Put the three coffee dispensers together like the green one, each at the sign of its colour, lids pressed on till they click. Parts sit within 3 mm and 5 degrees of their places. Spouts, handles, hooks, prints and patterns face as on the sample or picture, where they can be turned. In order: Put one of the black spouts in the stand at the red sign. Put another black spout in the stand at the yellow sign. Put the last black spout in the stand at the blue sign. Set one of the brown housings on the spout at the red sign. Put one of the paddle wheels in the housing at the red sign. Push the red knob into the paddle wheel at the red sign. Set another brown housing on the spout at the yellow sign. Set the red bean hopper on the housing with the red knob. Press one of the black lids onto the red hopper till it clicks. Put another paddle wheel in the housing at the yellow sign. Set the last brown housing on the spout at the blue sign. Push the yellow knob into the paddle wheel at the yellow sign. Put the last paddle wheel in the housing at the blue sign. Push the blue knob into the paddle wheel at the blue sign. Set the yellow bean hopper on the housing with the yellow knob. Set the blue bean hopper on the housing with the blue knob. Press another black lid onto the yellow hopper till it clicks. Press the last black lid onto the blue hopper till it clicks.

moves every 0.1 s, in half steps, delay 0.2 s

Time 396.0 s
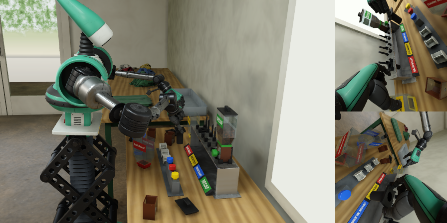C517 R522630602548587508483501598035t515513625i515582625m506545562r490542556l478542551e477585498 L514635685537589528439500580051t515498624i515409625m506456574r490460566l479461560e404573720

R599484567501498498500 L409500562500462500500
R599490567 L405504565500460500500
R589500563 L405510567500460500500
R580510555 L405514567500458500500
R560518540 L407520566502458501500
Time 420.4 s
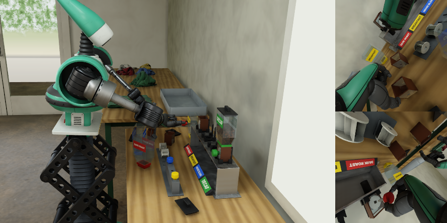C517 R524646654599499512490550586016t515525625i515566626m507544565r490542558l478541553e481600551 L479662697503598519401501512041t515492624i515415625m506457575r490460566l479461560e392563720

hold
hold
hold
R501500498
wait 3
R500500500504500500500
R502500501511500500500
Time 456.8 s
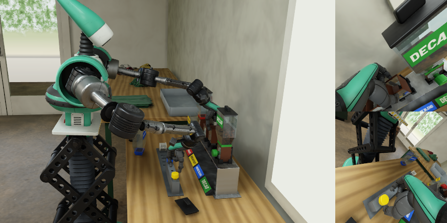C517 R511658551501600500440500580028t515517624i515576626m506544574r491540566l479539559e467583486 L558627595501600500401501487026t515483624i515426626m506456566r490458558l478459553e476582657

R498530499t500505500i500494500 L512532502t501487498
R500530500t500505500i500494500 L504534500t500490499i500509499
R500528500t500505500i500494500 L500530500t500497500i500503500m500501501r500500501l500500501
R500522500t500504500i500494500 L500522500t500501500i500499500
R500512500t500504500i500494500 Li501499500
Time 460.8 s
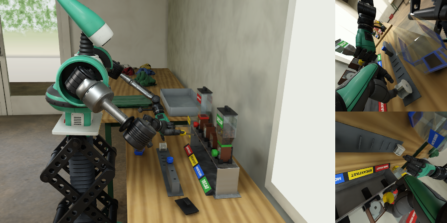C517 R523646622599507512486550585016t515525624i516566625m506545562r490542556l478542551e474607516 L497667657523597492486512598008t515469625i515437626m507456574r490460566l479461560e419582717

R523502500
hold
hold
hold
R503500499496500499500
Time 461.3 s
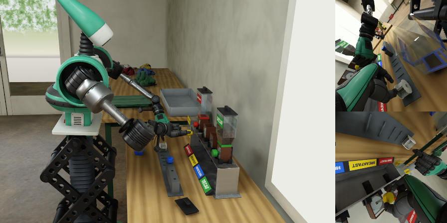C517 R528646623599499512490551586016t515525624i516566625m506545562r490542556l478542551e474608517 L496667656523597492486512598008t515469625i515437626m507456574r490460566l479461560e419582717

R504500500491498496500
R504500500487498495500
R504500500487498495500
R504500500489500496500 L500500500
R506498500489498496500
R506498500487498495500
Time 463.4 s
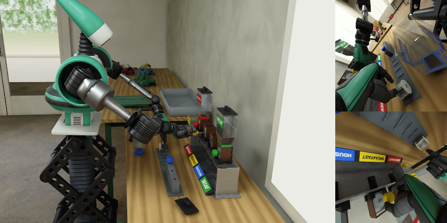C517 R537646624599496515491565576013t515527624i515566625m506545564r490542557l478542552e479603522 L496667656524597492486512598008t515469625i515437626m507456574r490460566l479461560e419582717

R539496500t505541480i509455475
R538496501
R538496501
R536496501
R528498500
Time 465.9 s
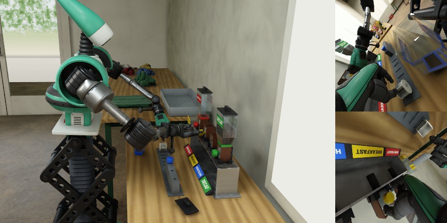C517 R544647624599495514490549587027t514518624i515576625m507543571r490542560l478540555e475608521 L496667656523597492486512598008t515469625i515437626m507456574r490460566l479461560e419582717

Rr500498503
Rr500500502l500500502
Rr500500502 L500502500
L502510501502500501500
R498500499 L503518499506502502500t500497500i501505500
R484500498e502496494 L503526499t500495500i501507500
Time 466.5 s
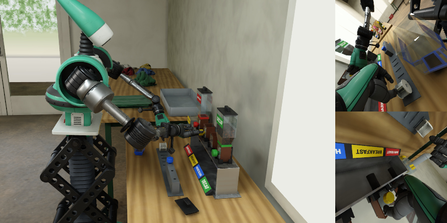C517 R544647624599495514490549587027t514517624i515576625m507544574r490540566l479539559e475608521 L497667657523597492486512598008t515469625i515437626m507456574r490460566l479461560e420583717

R466498494499500502500i500501500 L502526501504500500500t500495500i501507500
R455496494498500510500 L500526500t500495500i501507500
R452496493496498518500 L500518500t500495500i501507499
R448496491492498527500 L500512500t499495500i500505499
R442498489489496534500 Lt500495500
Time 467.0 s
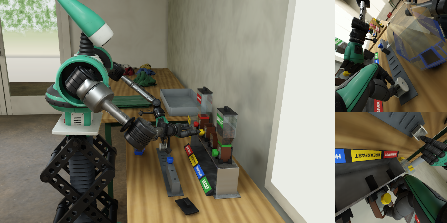C517 R538646623599499515488549586028t514517624i515576625m507544574r490540566l479539560e475606518 L497674656523597495486509599000t515463625i517445626m506456574r490460566l479461560e422586716

R440500488488494538500 Lt500496498i500505498
R442502485488494538500 Lt501494497i502509497m500500497r500500497l500500498
R444502479489496541500
R448504472489496541500 L500496500t501493498m500500497r500500497l501500497
R462500460489496541500 L500482500m500500497r500500497
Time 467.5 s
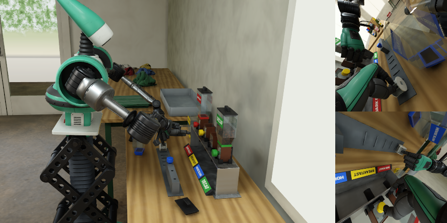C517 R523647620594529518469550581028t514517624i515577625m507544574r490540566l479539560e480597513 L497675657523597495486508599000t515461624i517448626m506456573r490460565l479461559e422586715

R477494449487496540500 L506462496t500492498m500500497r500500497l501500498
R491478443487496540500 L520442480m500500497r500500497l500500498e511476504
R500470444489496541500 L539430463502500501500
R503462446490496539500 L554422448t501493498m500500497r500499498l500499498
R500460449490496539500 L560420441504500501500
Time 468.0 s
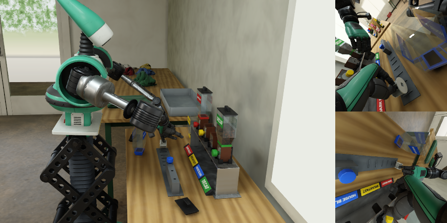C517 R515647609578560517450544575028t514518624i515577625m507544574r490540566l479539560e482581504 L499666654523597495486508599000t515461624i517449626m507456568r490460560l479461555e424582716

R494460449487496540500 L564418438
R489466451489496541500 L566418437r499499499l500499499
R481482452489494541500 L567420435502500501500
R476500455489494541500 L567422435
R477524464487496540500 L569426434503500499500e576482456
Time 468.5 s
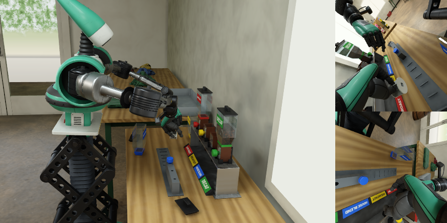C517 R512639597553584513434531569028t514518624i515577625m507544574r490540566l479539560e480571498 L515646640522597497486506599000t515461625i517449626m507456566r490459559l479459553e439581711

R484540475488496538500 L570430432503500499500e579478448
R490554486488496538500 L572434429
R495558492488496538500 L574438427502500501500
R499556497489496534500e520530548 L577440426503500499500t502492498
R503548499491496529500 L577446424503500499500
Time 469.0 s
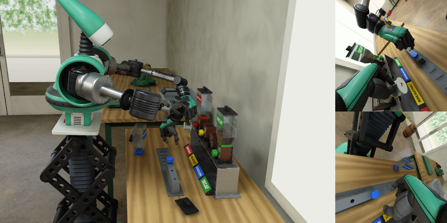C517 R506648589522597506424513564028t514518624i515577625m507544574r490540566l479539560e482576503 L532629623522598499487504599000t515461625i517449626m507456566r490459558l478459553e458577697

R503536499494498521500 L580456423503500499500
R500524500496498516500 L581466421503500499500
L575484426503500499500e550482389
R500504500 L564500437503500499500
L546516457
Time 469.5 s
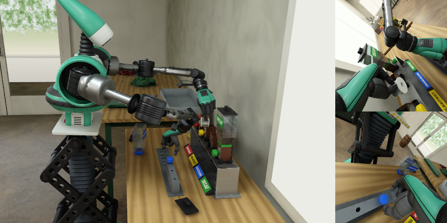C517 R506658589501600501421500561028t514518624i515577625m507544574r490540566l479539560e485582511 L552618604521598501487502599000t515461625i517448626m507456566r490459558l478459553e474572672

L527522474
L512518492
L504508500
L501502503501500498500
hold
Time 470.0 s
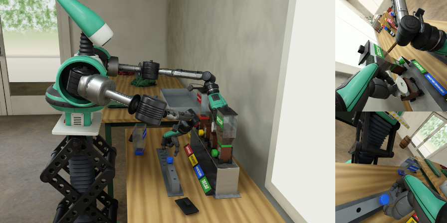C517 R506658589501600501421500561028t514518624i515577625m507544574r490540566l479539560e485582511 L560621595521598502487501599000t515461625i517448626m507456566r490458558l478459553e477573659

hold
R500510500 L500500500499496497500
R499522502497500501500t500503500i500497500 L499500502495492496500
R497532501t500505500i500494500 L497502503494490498500
R497532501 L497502503493490497500
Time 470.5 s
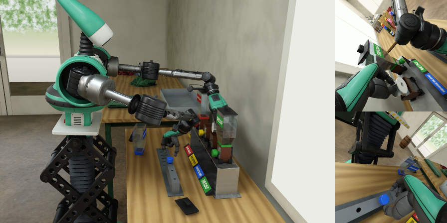C517 R506659589501600501421500561028t514518624i515576625m507544574r490540566l479539560e485583512 L560621595522597502485501599000t515461625i517448626m507456566r490458558l478459553e477573661

R498528499t500504500i500494500 L499502502493490495500
R500520500t500503500i500494500 L500502500495492496500
R500512500t500503500i500494500 L498502499495492496500
Rt500503500i500494500 L497504501494492498500
Rt500501500i500497499 L499516502496494499500
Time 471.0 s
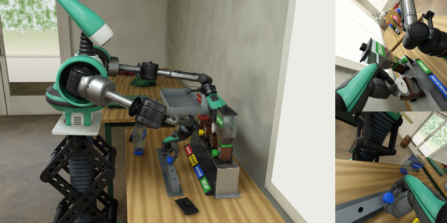C517 R506666589500600500421500561018t515523624i515568626m507544574r490540566l479539560e485586514 L560622596525597499478507597000t515461625i517448626m507456566r490458558l478459553e475575666

Rt501506499i501494498m500500498r500500498l500500498 L499530502
Ri501494498m500500497r500500497 L499544497t503492497
R500498500t501508499i501493499m500500497l501500497 L501550498
R500482500m500500497r500500497 L500552500
R500464500m500500497r500500497l501501498e504478491 L499546502e498516493
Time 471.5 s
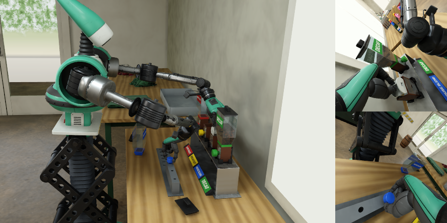C517 R506666589500600500421500561016t515524624i515566625m507544572r490540564l478539558e485586514 L560628596526597497474509596000t516461625i517448626m507456566r490458558l478459553e474579666

R500444500i501493498m500500497r500500497l500500498e504468484 L500534500
R498434499e503466482 L500522500t501494498i500505498
R498436499501500496500m500500497r500501498l500500498e500468478 Lt501498499i500502499
R498444499502500488500 Lt500501500i500499500
R497456501502500477500 Lt500501500i500499500
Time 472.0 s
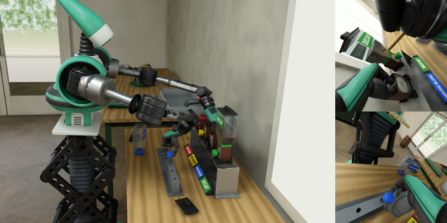C517 R506655589501600500421501561016t515524625i515566625m507544568r490540560l479540555e485579510 L560638596526597497474509596000t516461624i517448626m507456566r490458558l478459553e474583665

R498464499504500467500r499501499l500501499 Lt500502500i500498500
R498470499505500463500 L500488500t500503500i500498500
R500470500506500462500 L500474500t500504500i500497500
R504472500506500462500 L500466500t501504500i500497500
R511476500506500462500e486472474 L497464501500498500500t500502500i499496500m500500503r500500502l500501502
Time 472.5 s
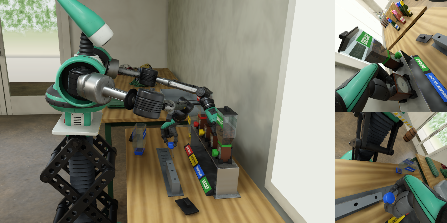C517 R506645589525597503423518561016t515524625i515566625m507544566r490541559l478541553e482572502 L560637596526597497474509596000t516464624i517445626m507456566r490458558l478459553e474582665

R517486500506500462500 L491468507500494500500t500506500i499492500m500500505r500501504l500502503
R521498501505500459500 L483468517499490502500t499511500i498487500r500500504l500501502
R519514501505500459500 L468474533499484502500t499516500i499483500m500499503r500500504l500500502
R517522500505500459500 L451478550497478503500t499518500i499482500m500500502l501500502
R515528501506500462500 L435484570496472505500t500518500i500482500m500500502r500500502e453472602
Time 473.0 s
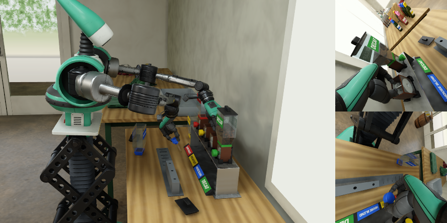C517 R511641589556583507433540563016t515524625i515566625m507544566r490542558l478541553e479568496 L558628598526597499470509595013t515474624i516434626m507456570r490459562l478460556e473577673

R513528500506500462500 L426488583495468507500t500517500i500484500m500501503r500500502l500500502e441470606
R518520503505498459500 L427492592495464507500t500510500l500500502
R522512504505498459500 L430498596495464507500r500501501
R530504505505500459500 L436498598495464507500r500501501
R530502505507500460500 L441500602496464509500
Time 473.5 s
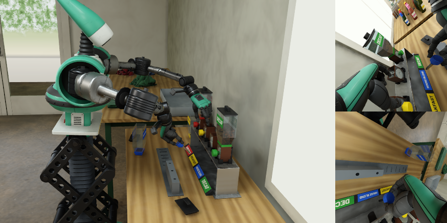C517 R517646589580559510450558565016t515524625i515566625m507544566r490542558l478541553e477575494 L542625617522597501446511583049t515497625i515410626m507457574r490459565l478461559e458572698

R531502503505500459500 L445504607496462509500
R531504503505500459500 L452506610497462507500e415488556
R533504504505500459500 L460508613495464507500
R532504506507498460500 L468510614495464507500
R531502503505498463500 L478512616497464507500
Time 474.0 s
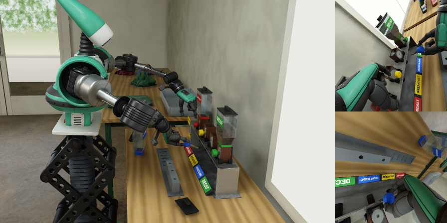C517 R525646590595528511472568567016t515524625i515566625m507544566r490542559l478541553e474585494 L528626643516599503422511562049t515498625i515409626m507457574r490460566l478461559e437570713

R528504504504500467500e493530508 L488514617497464507500
R523502502503500475500 L501516618497464507500
R516502502502500484500 L512518618495464507500
R508500501501500492500 L524520614496464505500
L535522611498464506500
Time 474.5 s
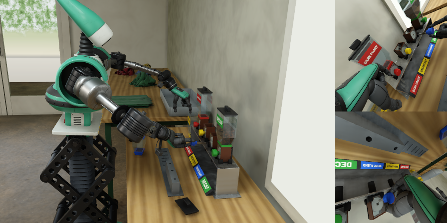C517 R532646591599502512490571570016t515524625i515566625m507544566r490542559l478541553e472592496 L524630672509600503406508534049t515498625i515409626m507457574r490460566l478461559e423569719

L548522606498464506500
L559522599498464506500e541506488
L563522581496466505500e551504483
L561520566499472504500
L550516544499480502500
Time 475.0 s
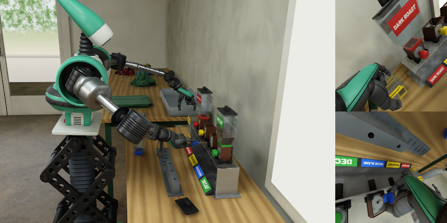C517 R533646591599500512492571570016t515524625i515566625m507544566r490542559l478541553e472592496 L535635698503600501400503504049t515498625i515409626m507457574r490460566l478461559e429570716

L536512529499486502500
L519506511
L507500503
hold
hold
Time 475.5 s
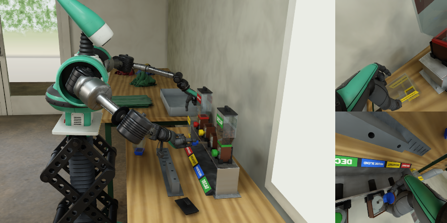C517 R533646591599500512492571570016t515524625i515566625m507544566r490542559l478541553e472592496 L544639707501600500401501490049t515498625i515409626m507457574r490460566l478461559e437572713

R500500500
R500500500501500498500
R504500501500498496500
R507502503498496493500
R510502502499496491500
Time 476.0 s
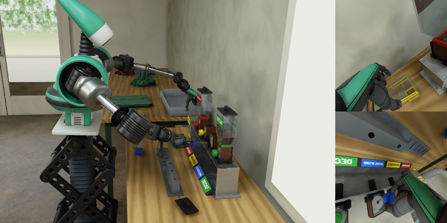C517 R533646591599498512493571570016t515524625i515566625m507544566r490542559l478541553e472592496 L544638707501600500400501490049t515498625i515409626m507457574r490460566l478461559e437572713

R510502502499496491500
R515500501500498494500t499507498i501494499
R518500503
R520500503
R518500503
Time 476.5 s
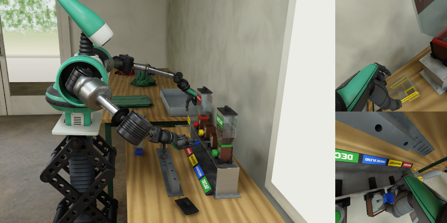C517 R536646592599493515495572569016t514524624i515567626m507544566r490542559l478541553e472594497 L544638707501600500400501490049t515498625i515409626m507457574r490460566l478461559e437572713

R513500500
hold
hold
R510498502t502510498i502488497
R519498501t503524493i504475491m500500501l501500501
R527496502t506539484i507461481l501500500
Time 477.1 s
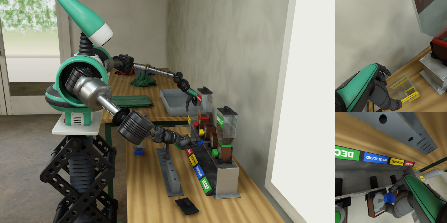C517 R539647592599493515495572569016t514525624i515567626m507544566r490542559l478541553e473594498 L544638707501600500400501490049t515498625i515409626m507457574r490460566l478461559e437572713

R534496500t507544479i508457476m500501499r500501499l500500499
R538494501m500501498r500501498l500501498
R540496500
R540494502i509456475m500500498r500501498
R540496502
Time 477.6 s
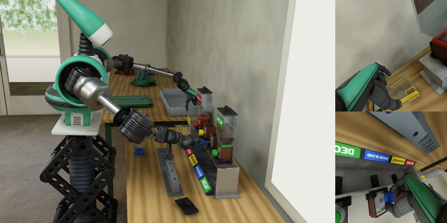C517 R544646593599493515494572569013t514528623i515567625m507545565r490542557l478541552e475593500 L544638707501600500400501490049t515498625i515409626m507457574r490460566l478461559e437572713

R538496501
R536496501
R526496499
hold
hold
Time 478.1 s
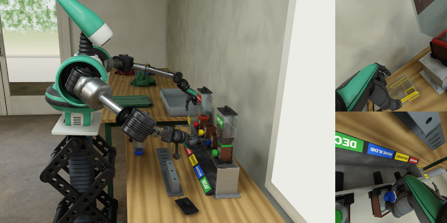C517 R550646594599493515494572569013t514528623i515567625m507545563r490543556l478542551e476593502 L544638707501600500400501490049t515498625i515409626m507457574r490460566l478461559e437572713

hold
Rt505534485i508460481l500500499 L506516502
Rt504527490i506466487m500501499 L506530502t500498500i500501500
R506498500t503520494i505473491 L504540501t500496500i500504500
R496500500503500499500t502514496i503481495 L504540501
R496500500t500506499i500494499m500499501 L504536500t501496500i500504500
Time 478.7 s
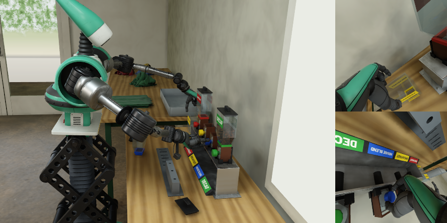C517 R550646593599494515494572569014t515528623i515567625m507545562r490543556l478542550e476593501 L544641707501600500400501490048t515497625i515410626m507457574r490460566l478461559e438574713

Rt500502500i499502500 L501528498t500496500i500504500
Rt500501499i499502499 L498514499i500504500
Rt500500499i499502499 Lt500496500i500504500
Rt500499499i499502500 Li500504500
Rt500494500i500505500m500500502r500499502l500500501 Lt500497500i500504500
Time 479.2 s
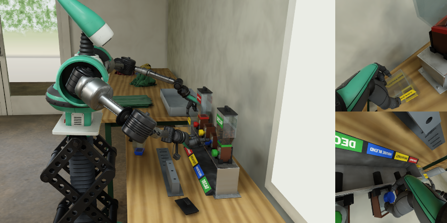C517 R549646594599493515494571570017t515526624i515570625m507545563r490543556l478542550e475593501 L545648707501600500400501490040t515492625i515416626m507457574r490460566l478461559e439576712

Rt500492501i500507501m500499506l501498505 Lt500501500i500504500
R496500499t500494501i500504500r500498506l501499504 Lt500499500i500502500
R482500497i500501500m499500506r500499504l501498506e500496496 Lt500493499i500506499m500500498r500500498l501500499
R462500494499500502500t500497501i500501500m499500505r500497504 L500496500t501487499i501509499m500500497r500500497l501500497
R441498491497496507500t501492500i501507500m500500504r500498503l500499504 L498482499m500500497
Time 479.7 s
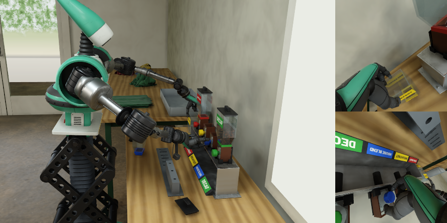C517 R548646593599493515494571570027t514518624i514576625m507543569r490541560l478540554e475593501 L545648707501600500400501490037t515491625i515420626m507457574r490460566l478461559e439576712

R427498490496492518500t501487500i501513500m500500502r500499503 L495462496t501488499i501512499m500500497r500500497
R412494489492488527500t500487500i500513500m500500502 L484442481t500488499m500500497r500500497l501500498
R400494488492486533500m500500501l501500501 L470428465m500500497l501500498e467468520
R395492490491484535500t500496500r500501501 L456424447m500500497r500500497l500500498
R393494494490484537500r500501501 L447422435
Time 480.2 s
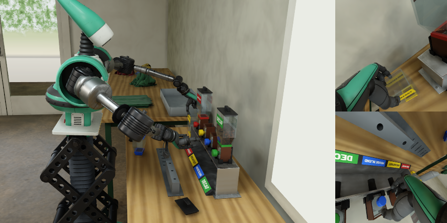C517 R532646592597507521481572566047t515505624i515589626m506543574r490539564l478539559e472586493 L543641705501600500400501490035t515489624i515420626m507457569r490460562l479460555e435572714

R396492504490482537500r500501501e506446489 L444424428t501488499m500500497r500499497l500500498
R398492515490482537500r500500501 L444426426498500499500
R408488534490484537500 L448428423497500497500m500500497r500499498l500499498
R420484553490484539500 L448430421497500497500
R442478576488484538500 L451430420495500496500
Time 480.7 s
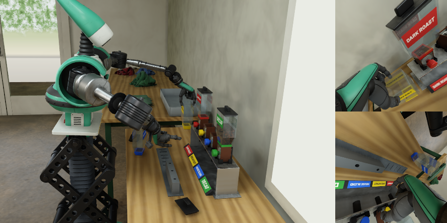C517 R505646593587537533450566556050t515502624i515591625m506543574r490540566l479539560e474575491 L529622689503600500401503490035t515489624i515420626m507456565r490460558l479460553e424566718

R459472592490482537500 L454430419494498498500m500499499r500499499l500499499
R471468600490482537500 L457430416494498498500
R475466600490482537500 L462428413495500496500
R470464598490484537500 L468428409495500496500m500499500r499499499
R460466594490484537500 L476426410495500496500e544474486
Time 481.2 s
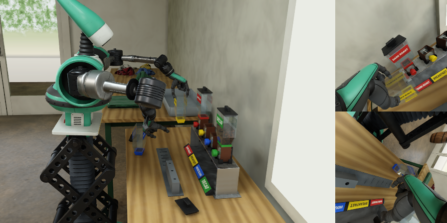C517 R492641614565565540424550542050t515502624i515591625m506543574r490540566l479539560e488561514 L518605668506600497401506489035t515489624i515421626m507456563r490458556l478459551e422564719

R450468588490484539500 L485426409497500497500
R439474582492484540500 L498426409497500497500
R430480574492484540500 L515430409495500496500
R424492566492484538500 L532434414495498496500
R429508552492484533500 L555442422495498496500
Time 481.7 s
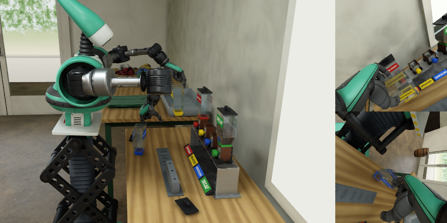C517 R479634637535584541407525526050t515502624i515591625m506543574r490540566l479539560e492564536 L514587646510599494401509488036t515489624i515421626m507455563r490458556l478459551e437557713

R441522538494486528500e492544557 L576456434496500494500e579472442
R462530522494490521500 L595476450496500494500e568482444
R481530510497494514500 L604498466496500494500e556498448
R492520504 L604528484498500495500e548516456
R498508499 L598550496498500495500e539524463
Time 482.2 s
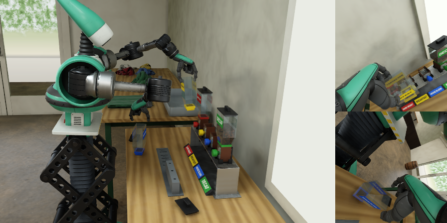C517 R464638647508592538401503514050t515502624i515591625m506543574r490540566l479539560e491575549 L531576629514599490402512487036t515489624i515421626m507455563r490458556l478459551e455552700

R500498500500500500500 L576564503e526526476
L551572506
L526560505
L509544504
L502522501
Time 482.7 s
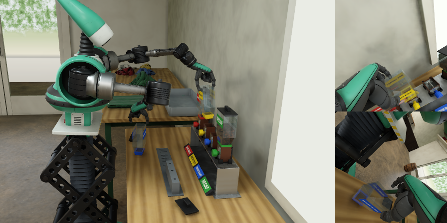C517 R464640647506592538401501513050t515502624i515591625m506543574r490540566l479539560e491576549 L550590628515598489402514487036t515489624i515421626m507455563r490458556l478459551e462558694

hold
hold
L499498502
hold
hold
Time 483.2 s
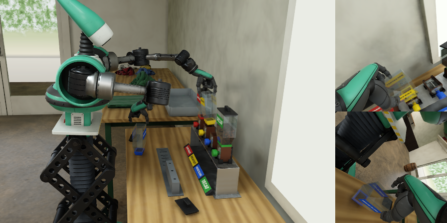C517 R464640647506592538401501513050t515502624i515591625m506543574r490540566l479539560e491576549 L551594628516598489402514487036t515489624i515421626m507455563r490458556l478459551e462560694

R500512500 L500506500500498500500
R500526500499500502500t500503500i500498500 L500514500
R500534500t500505500i500496500 L498514506500498500500
R500534500t500505500i500496500 L497506514
R499530502t500505500i500495500 L493500512
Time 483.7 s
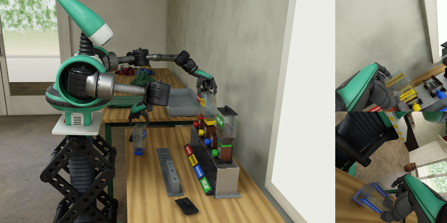C517 R464643647505593537401500514048t515504624i515590625m506543574r490540566l479539560e490578549 L551596628516598489402514486036t515489624i515421626m507455563r490458556l478459551e462561694

R497526501t500504500i500495500 L494500504
R498514499t500504500i500495500 L502504494501500503500
Rt500504500i500495500 L514510490505500508500
Rt500504500i500495500 L528512483508500518500
Rt500499500i500499500 L534510478511500521500
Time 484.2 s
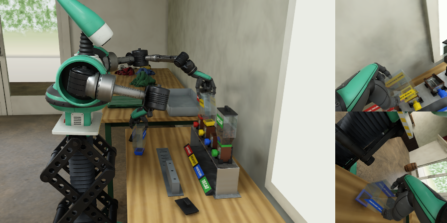C517 R464649648505593537401500513038t515510624i515582625m506543574r490540566l479539560e489581550 L551597630515598489402513486036t515489624i515421626m507455563r490458556l478459551e462561694

Rt501504500i501496500r500500499l500500499 L525504484507500515500
Rt501509499i501492499m500500497r500500497l500500497
Rt500512499i501490499l501500497
Ri501490499m500500497r500500497
Rt500512499i501488499m500500497r500500497l501501497
